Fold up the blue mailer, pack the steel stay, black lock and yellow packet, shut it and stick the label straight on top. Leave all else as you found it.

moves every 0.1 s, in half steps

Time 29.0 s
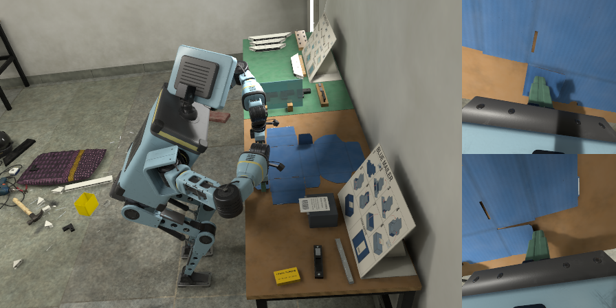C538 R496824591500600498498498400000e465767521 L499827663501600501497501400000e483757737

R503464527
R504464531
R503468535
R503474538
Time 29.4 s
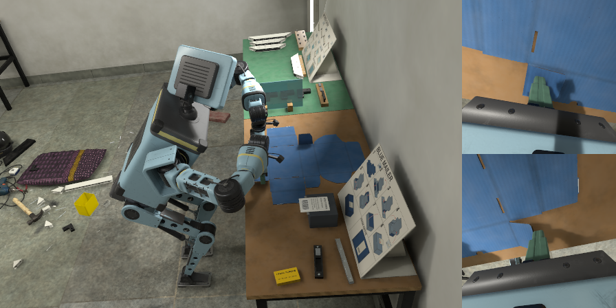C538 R496816595500600499498499400000e467763524 L499827663501600501497501400000e483757737

R503480538
R503488538e515486522
R503502541e520492526
R504516544e524498533 L501518499
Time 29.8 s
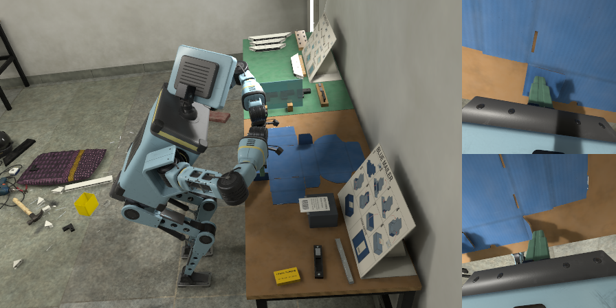C538 R496812601500600500498500400000e471760530 L499827663501600500497500400000e483757737

R505522548
R504524549
R502536548
R504548544
